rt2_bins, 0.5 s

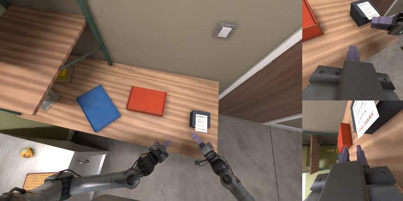R 342 -248 94, 75 59 -31, -1 -46 -89, 24. L 271 -81 130, 61 -51 -60, -64 -77 0, 0. Base. Camera 215 9 929, 36 6 -93, 16 -99 0

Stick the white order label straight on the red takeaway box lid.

0 125 87 119 192 125 95 190 128 128 128 128 128 128 255 128 128 128
